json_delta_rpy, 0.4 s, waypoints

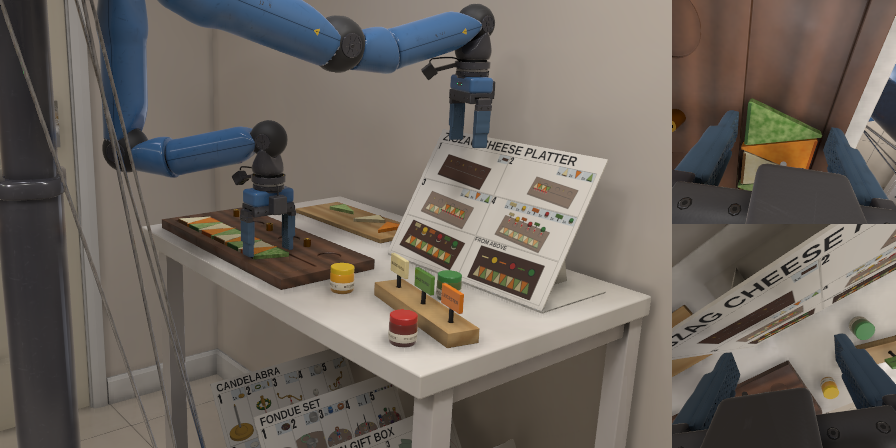R 716 -44 272, 0 0 -100, 0 -100 0, 94. L 328 56 40, 0 0 -100, -94 -33 0, 85. Base. Camera -23 -1486 520, 30 92 -26, 95 -30 2

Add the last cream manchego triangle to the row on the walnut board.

{"right": {"position": {"x": -0.2, "y": -0.2, "z": 0.3}}, "left": {"position": {"x": 46.9, "y": 37.0, "z": 27.4}, "rotation": {"roll": -0.2, "pitch": -0.5, "yaw": 0.0}}, "base": {"forward": -0.1, "left": 0.2, "turn_left": 0.0}}
